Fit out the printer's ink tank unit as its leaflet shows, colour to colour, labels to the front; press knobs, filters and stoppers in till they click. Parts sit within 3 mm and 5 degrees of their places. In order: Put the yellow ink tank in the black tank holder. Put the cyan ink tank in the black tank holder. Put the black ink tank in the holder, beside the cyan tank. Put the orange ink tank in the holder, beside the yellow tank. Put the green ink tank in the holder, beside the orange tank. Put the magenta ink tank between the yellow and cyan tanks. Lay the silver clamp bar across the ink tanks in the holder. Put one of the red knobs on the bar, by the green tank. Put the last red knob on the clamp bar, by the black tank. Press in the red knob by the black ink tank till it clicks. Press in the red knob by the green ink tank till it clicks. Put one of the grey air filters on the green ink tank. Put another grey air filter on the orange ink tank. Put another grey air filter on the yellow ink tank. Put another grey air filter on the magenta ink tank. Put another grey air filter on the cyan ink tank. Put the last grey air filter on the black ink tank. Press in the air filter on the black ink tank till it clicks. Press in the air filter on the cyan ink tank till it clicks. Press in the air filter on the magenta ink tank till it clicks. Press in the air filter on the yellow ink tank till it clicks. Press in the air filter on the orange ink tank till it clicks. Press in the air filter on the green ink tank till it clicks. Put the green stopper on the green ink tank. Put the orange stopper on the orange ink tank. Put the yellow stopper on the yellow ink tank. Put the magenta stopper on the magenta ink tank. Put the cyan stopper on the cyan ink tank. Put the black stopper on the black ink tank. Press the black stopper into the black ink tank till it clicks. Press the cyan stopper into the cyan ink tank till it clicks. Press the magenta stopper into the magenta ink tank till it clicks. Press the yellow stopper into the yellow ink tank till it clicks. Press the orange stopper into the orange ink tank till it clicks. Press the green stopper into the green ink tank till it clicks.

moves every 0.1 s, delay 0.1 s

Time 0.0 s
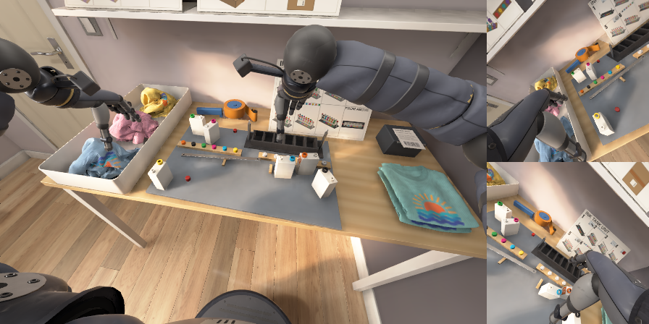C547 R522570351500600500519500598096t515488623i521606624m504606625r487607622l472604602e591541298 L420572347500600500481500402096t515512623i521394624m504394625r487393622l472396602e366568277 E510548

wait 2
Li501500500r500511501l500502501
Li502500500m501500500r500542494l502524507
Lm502500500r502564467l506554496
Li502500500r503552448l507562468
Lr502525456l504538454
Lr501504479l502512463
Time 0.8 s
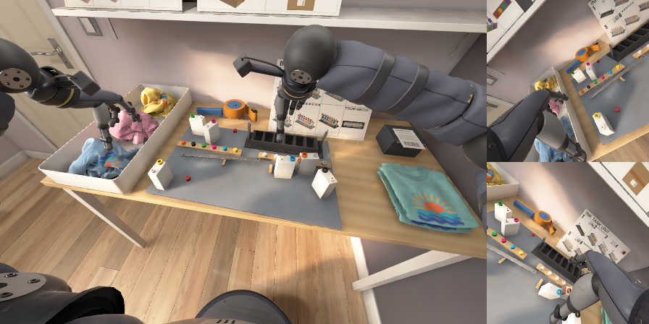C547 R522570351500600500519500598096t515488623i521606624m504606625r487607622l472604602e591541298 L420572347500600500481500402096t515512623i523395624m506394625r489457592l477449598e366568277 E510548

Lr500500495l500500484
Lr500499495l501500494
R504500501500501500500 L502506500
R510500504500502500500 L505515501500501500500t500499500i500501500m500501500
R520500509500504500500 L510531502500503500500t500491501i500512501m500509500
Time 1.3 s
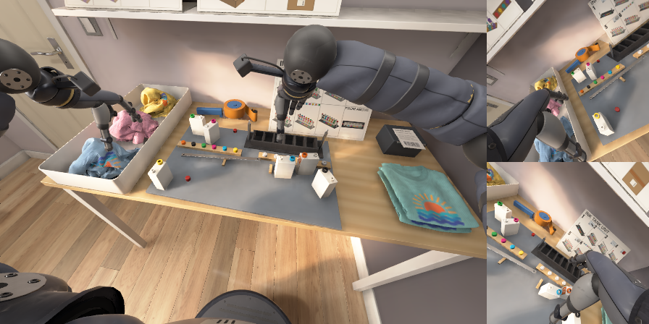C547 R523570351500600500519500598096t515488623i521606624m504606625r487607622l472604602e592541298 L420573347500600500481500402096t515512623i524395624m506394625r490460567l479461560e366569277 E510548

R530500513500506500500 L514547502500505500500t500489501i500514501m500512500
R541500518500508500500 L516554502500505500500t500492501i500506500m500512500
R549500521500510500500 L514552502500504500500t500495500i500503500m500505500
R552500523500511500500 L510540501m501500500
R553500523500511500500 L506525500500501500500t500487501i499508501m500504500r500499498l500499499
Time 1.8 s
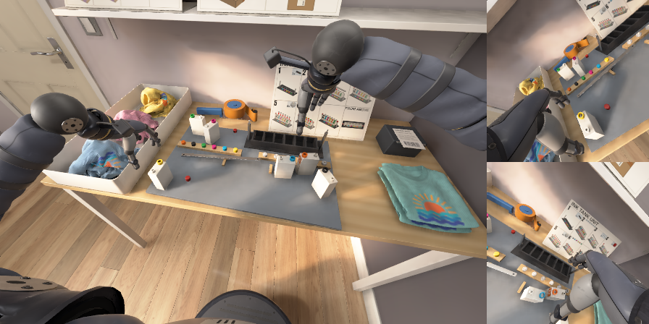C547 R540570358500600500531500595096t515488623i521606624m504606625r487607622l472604602e600542293 L426596348500600500474500403080t515502624i524406625m506407625r490460567l479461559e369581273 E510548

R553500523500510500500 L502512500t500498500i500501500m500501500r500500499l500499500
R553500523501510500500 Lt500487500i500505500m500507499r500500498l500500499
R553500523501511499500 L500501500t500504499i500497499m501500500r500500501l500500501
R553500523500511499500 Lm500499500
R549499521500510500500 Lt500507500i500497500r500500501
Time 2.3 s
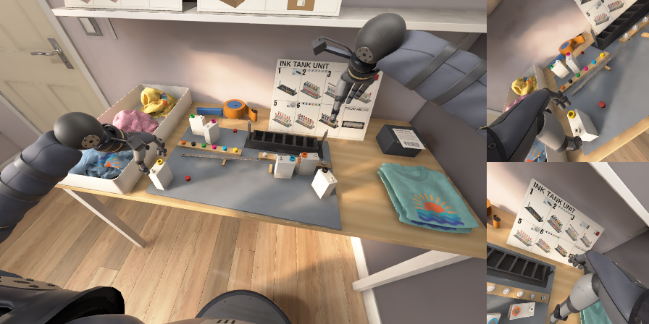C547 R571570372500600500551500586096t515488623i521606624m504606625r487607622l472604602e606542288 L428603348500600500473500404067t515493624i524411625m507410625r490460566l479461559e370585271 E510548

R542499518501509500500
R532499514501507499500
R522500510501505499500
R511500505
R504500502
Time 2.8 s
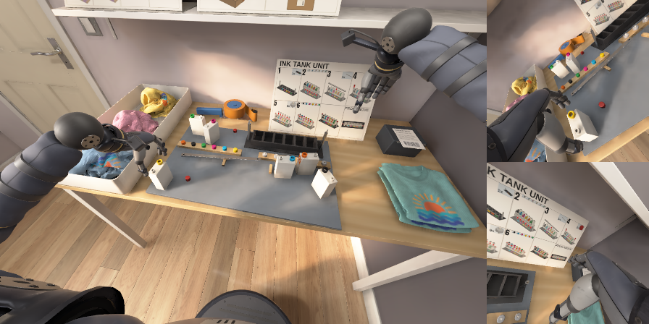C547 R589570379500600500561500579096t515488623i521606624m504606625r487607622l472604602e606542288 L428603348500600500473500404074t515498625i524409625m506409625r490460566l479461560e369585271 E510548

hold
hold
hold
L500504500
L500508500501501500500
L500515500
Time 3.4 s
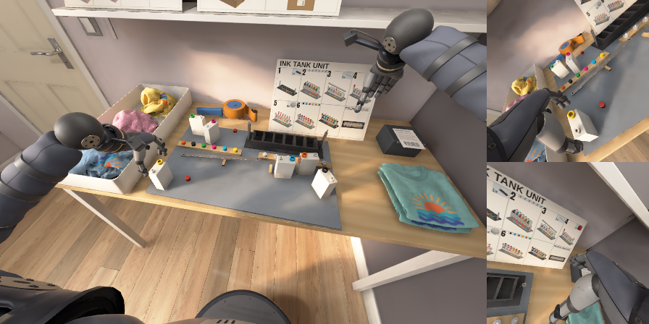C547 R590570380500600500562500579096t515488623i521606624m504606625r487607622l472604602e606542288 L428604348500600500473500404074t515498625i524409625m506409625r490460566l479461560e370585270 E510548

L499519500
L499518500
L500513500
hold
hold
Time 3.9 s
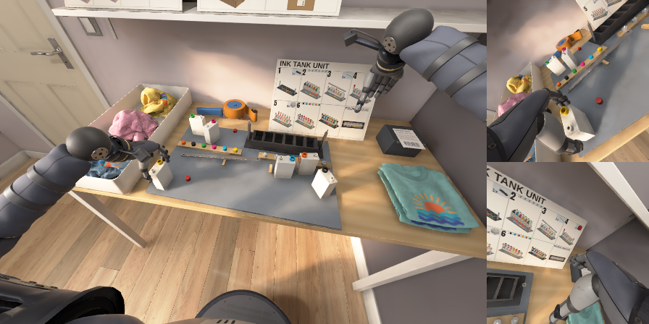C547 R590570380500600500562500579096t515488623i521606624m504606625r487607622l472604602e606542288 L428612348500600500473500404074t515498625i524409626m506408625r490460566l479461560e370589267 E510548

L500500500
hold
Lt500497500i500504500m500504500
Lt500496500m500505500
Lt500496500i500504500m500505500
Lt500496500i500504500m500505500
Lt500496500i500505500m500505500
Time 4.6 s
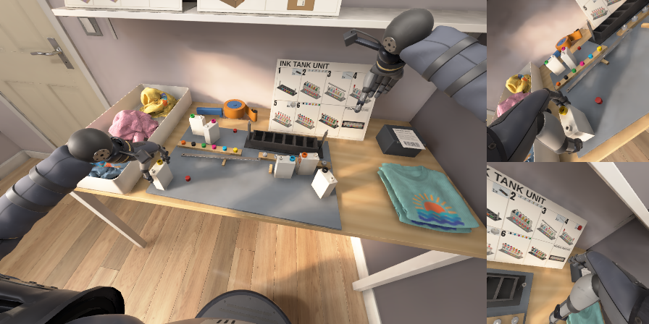C547 R590570380500600500562500579096t515488623i521606624m504606625r487607622l472604602e606542288 L428613348500600500473500404067t515494625i523413625m506413625r490460566l479461560e370589267 E510548

Lt500496500m500505500
Lt500496500i500505500m500505500
Lt500496500i500505500m500501500
Lt500501500m500499500
Lt500488499i500505499m500506499r500500499l500500499
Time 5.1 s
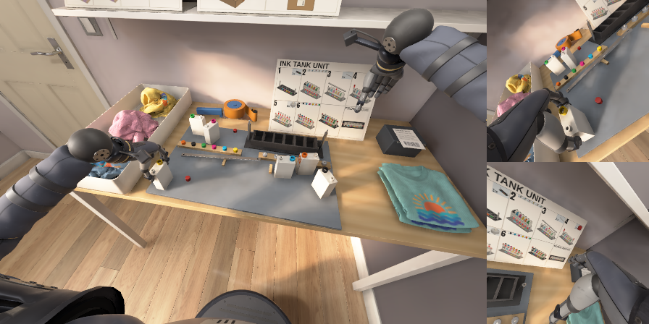C547 R590570380500600500562500579096t515488623i521606624m504606625r487607622l472604602e606542288 L428612348500600501473501404058t515491625i524418626m506418625r490460566l479461560e370589267 E510548

Lt502473496i499511498m500513497r500500497l500500497
Lt503462492i499516498m500518496l501500497
Li498517498r500500497
L501496500t503463491i498519497m499519495r500500497l501499498
L504491501i498520497l501500498
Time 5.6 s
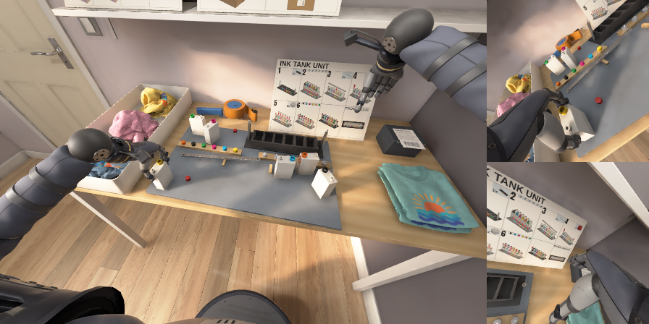C547 R590570380500600500562500579096t515488623i521606624m504606625r487607622l472604602e606542288 L428612348500600500473500404054t515488624i524419625m506419625r490460563l479460557e370589267 E510548

L514485506r500500497l500500498
L526482512r500500497l500500498e516506535
L538480519499499500500e528513549
L548480523m500519495r500499497l500499498e539515557
L553480525
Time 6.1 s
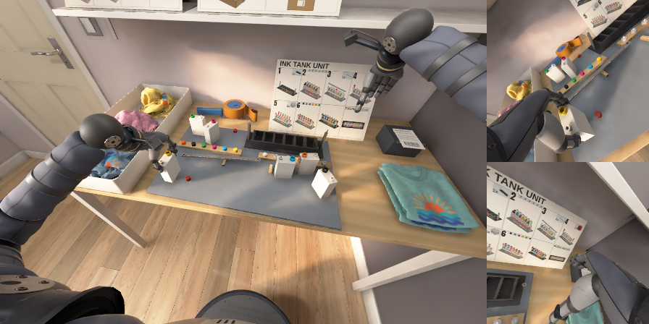C547 R590570380500600500562499579096t515488623i521606624m504606625r487607622l472604602e607542288 L438605353500600500473500404054t516488625i523419625m506419625r490460559l479460554e377591281 E510548

L554481525501499500500
L554483525t502463491r500499499l500499499
L554485525
L554488525
L555490526501499500500r499499499l500500499
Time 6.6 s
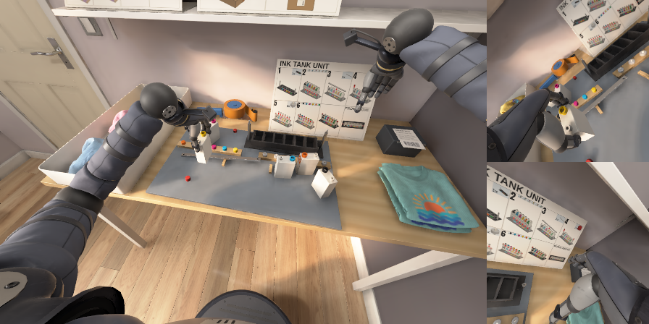C547 R590570380500600500562500579096t515488623i521606624m504606625r487607622l472604602e606542288 L466596366500600500474500403054t515488625i523420625m506420625r490459557l478458552e404593308 E510548

L555493526
L556496526501499500500
L556499526500499499500
L555501526500499499500
L555504526501499499500
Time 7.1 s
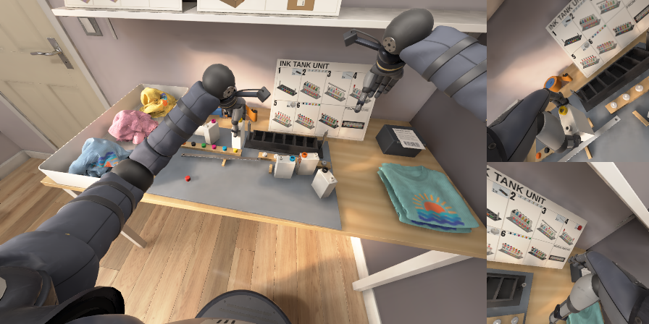C547 R590570380500600500562500579096t515488623i521606624m504606625r487607622l472604602e606542288 L496593379499600499476499403054t515488625i523420625m506420625r490458556l478458551e432587321 E510548

L555506526
L554508526501499499500
L552510525
L544513520501499499500e539475500
L533514515e527476500
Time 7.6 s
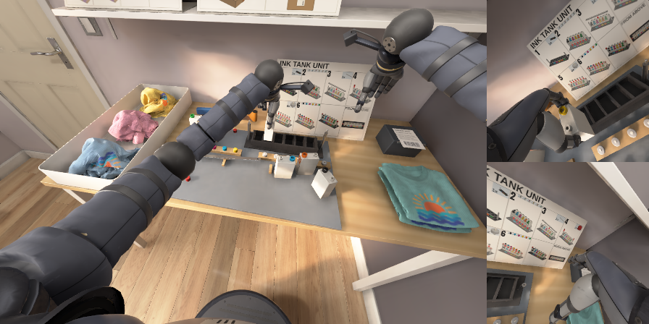C547 R590570380500600500562500579096t515488623i521606624m504606625r487607622l472604602e606542288 L526596392499600499477499403054t515488625i523420625m506420625r490458556l478458551e459576324 E510548

L517512510501499499500e514485500
L507510505e505494500
hold
hold
L499501500
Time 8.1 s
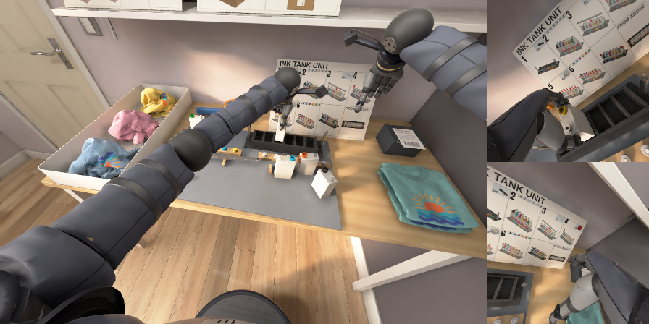C547 R590570380500600500562500579096t515488623i521606624m504606625r487607622l472604602e606542288 L535601397500600500478500402054t515488625i523420625m506420625r490458556l478458551e468569324 E510548

hold
hold
hold
L500501501e499497501
L500503501e499496502
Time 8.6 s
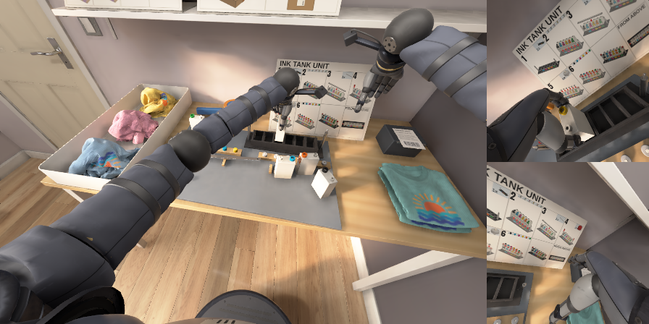C547 R590570380500600500562500579096t515488623i521606624m504606625r487607622l472604602e606542288 L535602397500600500478500402054t515488625i523420625m506420625r490458556l478458551e467569324 E510548

L500504500e497496502
L499508500e497500501
L499510500e497502500
L499514500e497502501
L500516500e497501501
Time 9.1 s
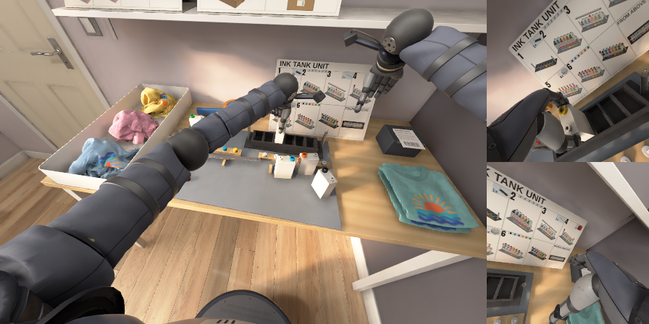C547 R590570380500600500562500579096t515488623i521606624m504606625r487607622l472604602e606542288 L535606397500600500478500402054t515488625i523420625m506420625r490458556l478458551e466568324 E510548

L500514500e497500501
L500509500e498499501
L500504500
hold
hold
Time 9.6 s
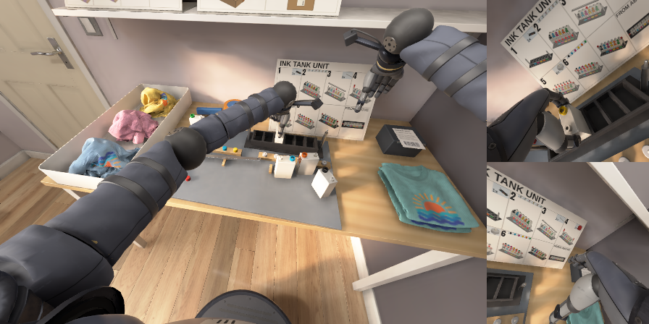C547 R590570380500600500562500579096t515488623i521606624m504606625r487607622l472604602e606542288 L535611397500600500478500402054t515488625i523420625m506420625r490458556l478458551e465568325 E510548

Lt501471495i499515498m500514497r500499500
Lt500490499i500505499m500505499
Lt500501500i500499500m500499500r500501500
Lt500502500i500498500m500498500r500501500
Lt500503500i500497500m500497500
Lt500503500i500496500m500496500
Lt500507499i500492500m500492500r500500503l501501503
Lt500504500i500495500m500495500r500501503l500501503
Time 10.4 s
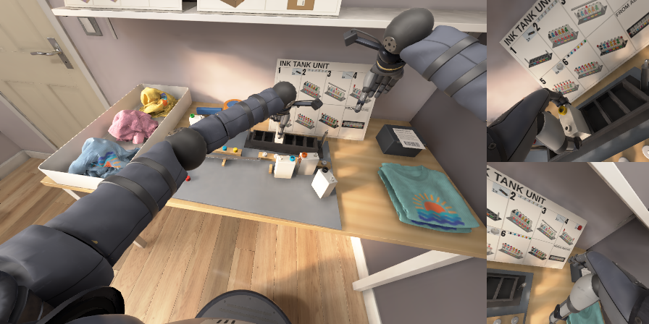C547 R590570380500600500562500579096t515488623i521606624m504606625r487607622l472604602e606542288 L535611397500600500478500402062t515492625i524416625m506416625r490458556l478458551e465568325 E510548

Lt500502500r500501507l501502506
Lt500499500l500501503
L500498500
L500492500r500500502l500500502e499492502
L500483500r500500502e497483504
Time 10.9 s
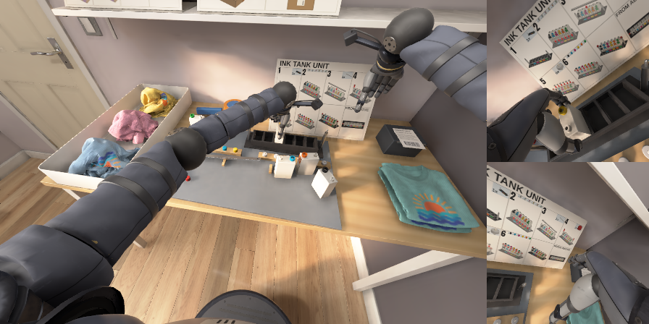C547 R590570380500600500562500579096t515488623i521606624m504606625r487607622l472604602e606542288 L535611397500600500478500402070t515496624i524411625m506411625r490459563l478461556e465568325 E510548

L499472500r500500502e496477505
L499465499r500500502l501500502e497476504
L500468499e499480502
L500477500
L500488500
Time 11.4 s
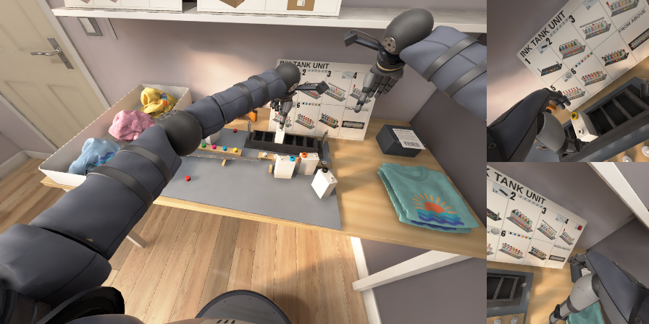C547 R590570380500600500562500579096t515488623i521606624m504606625r487607622l472604602e606542288 L535596397500600500478500402070t515495624i524411625m506411625r490459566l479461559e464557327 E510548

hold
hold
hold
B501500496
B504500483
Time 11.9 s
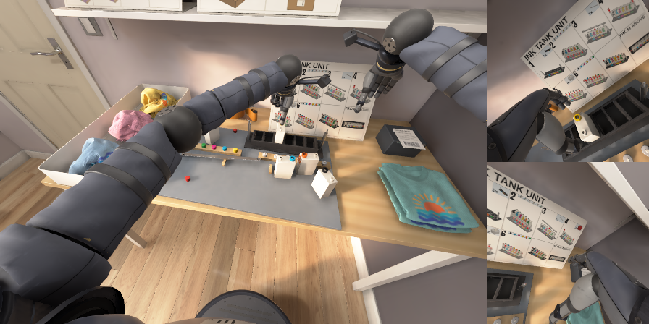C547 R590570380500600500562500579096t515488623i521606624m504606625r487607622l472604602e607542288 L535594397500600500478500402070t515495624i524411625m506411625r490459566l479461559e464556327 E510548

B508500465
R503501499 L504501500 B511500449
R505501499 B513499439
L503500499 B514499434
B514499437
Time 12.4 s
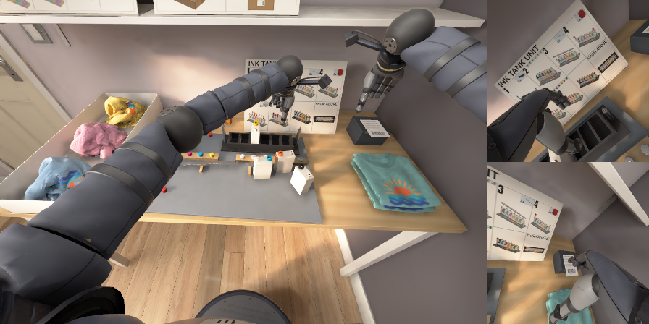C547 R591571379500600500562500579096t515488623i521606624m504606625r487607622l472604602e605542289 L536595397500600500478500402070t515495624i524411625m506411625r490459566l479461559e461556325 E510548

B512499446
B509500459
L498499500 B506500476
R497499500 L497499500
L496499500
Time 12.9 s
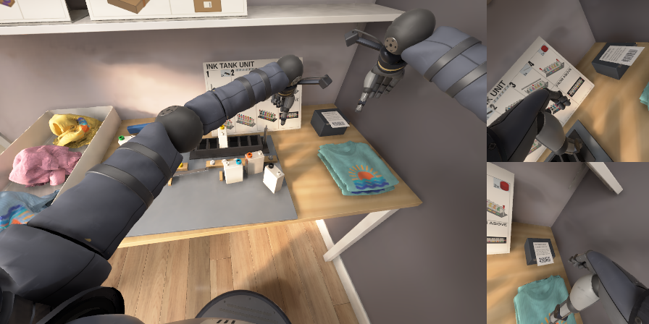C547 R590571379500600500562500579096t515488623i521606624m504606625r487607622l472604602e606542287 L535594397500600500478500402070t515495624i524411625m506411625r490459566l479461559e464556326 E510548

hold
hold
hold
hold
R499500500 L500500500
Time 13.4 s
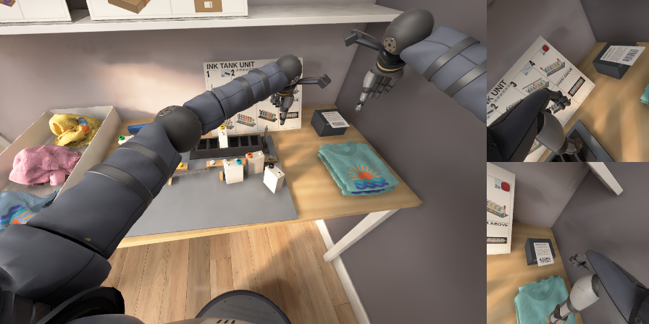C547 R590570380500600500562500579096t515488623i521606624m504606625r487607622l472604602e606542288 L535594397500600500478500402070t515495624i524411625m506411625r490459566l479461559e464556327 E510548

hold
hold
hold
hold
R500498500
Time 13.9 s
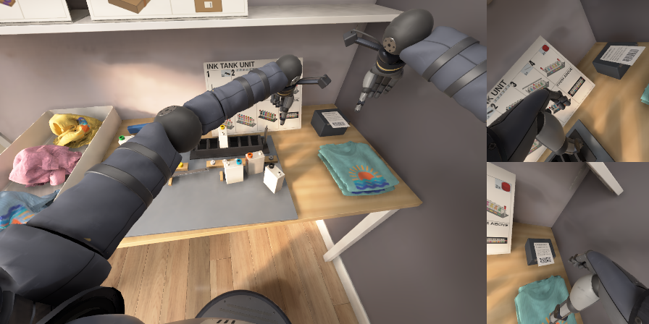C547 R590570380500600500562500579096t515488623i521606624m504606625r487607622l472604602e606542288 L535594397500600500478500402070t515495624i524411625m506411625r490459566l479461559e464556327 E510548

R500495500e500495500 L500501500e500498500
R500490500e500491500 Le499496500
R500487499e500487500 Le499494499
R499485499e500485500 Le499493499
R500483500e500482500 Le499492499
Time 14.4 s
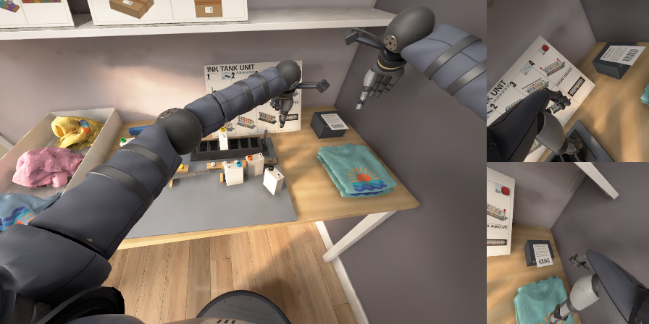C547 R590570379500600500562500579096t515488623i521606624m504606625r487607622l472604602e606542288 L535598397500600500478500402070t515495624i524411625m506411625r490459566l479461559e464559327 E510548

R500481500e500482500 Le499492499
R500480500e500481500 Le499492499
R499480500e499482500 Le500492498
R500480500e500482500 Le500491498
R500481500e500481500 Le500490498
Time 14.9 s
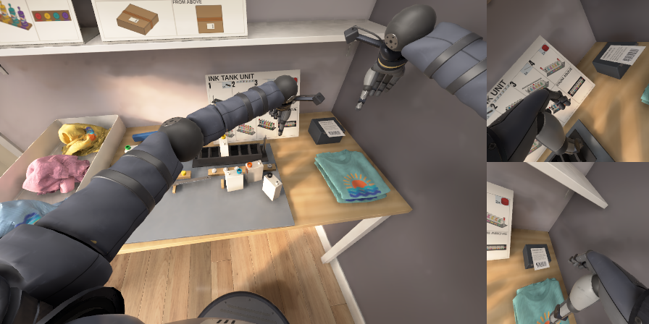C547 R590569380500600500562500579096t515488623i521606624m504606625r487607622l472604602e606541288 L535609397500600500478500402070t515495624i524411625m506411625r490459566l479461559e464564326 E510548

R500484499e501483500 L500499500e500490498
R500487499e501484500 Le501491498
R500490500e501488500 Le501493498
R500493500e501493499
hold
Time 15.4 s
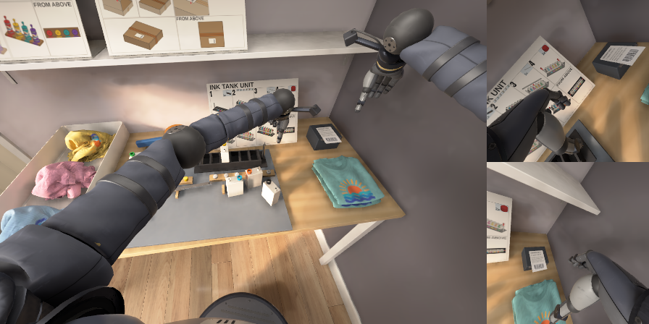C547 R590571380500600500562500579096t515488623i521606624m504606625r487607622l472604602e606542288 L535616397500600500478500402070t515495624i524411625m506411625r490459566l479461559e464568325 E510548

hold
hold
hold
E502501
L499499499 E518508
E542520
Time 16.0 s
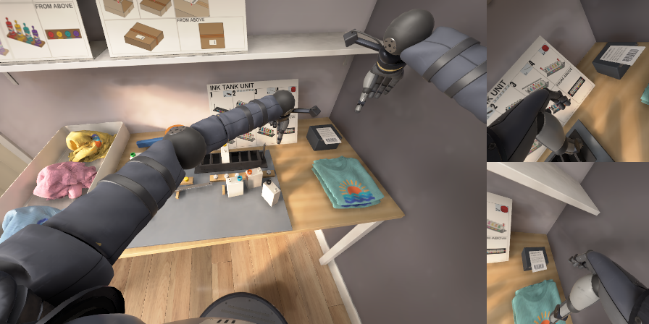C547 R591571379500600500562500578096t515488623i521606624m504606625r487607622l472604602e607542287 L536617397500600500478500403070t515495624i524411625m506411625r490459566l479461559e465568325 E510548

E563531
E565532
E547523
hold
hold
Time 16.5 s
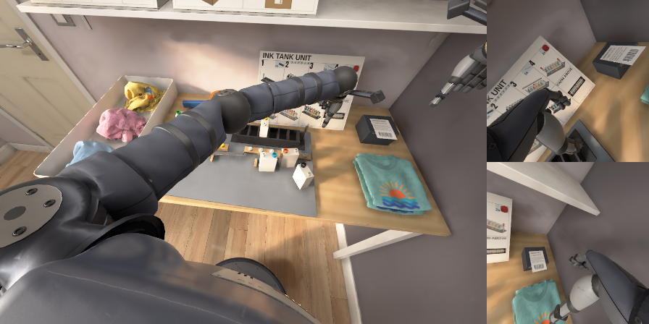C555 R627568350500600500581500559096t515488623i521606624m504606625r487607622l472604602e618540257 L579615382500600500452500412070t515495624i524411625m506411625r490459566l479461559e491565332 E526556

hold
hold
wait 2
L495497497500507500500
L489495494500515500500t500495500i500504500m500504500
L479492490500526500500t500489500i500511500m500511500
